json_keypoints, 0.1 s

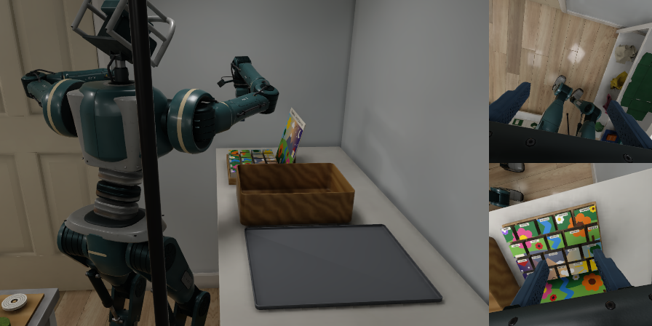R 580 -161 225, 0 -1 -100, 92 40 0, 64. L 379 263 191, 0 0 -100, 42 -91 0, 110. Base. Camera -935 -716 630, 88 31 -35, 34 -94 1
{"right": {"points": [580.1, -160.7, 345.4, 541.9, -178.3, 225.4, 618.5, -144.6, 225.3]}, "left": {"points": [379.3, 263.1, 310.8, 406.2, 203.7, 191.0, 351.5, 321.6, 190.7]}, "base": [0.0, 0.0, 0.000]}

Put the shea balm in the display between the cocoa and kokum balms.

{"done": true}
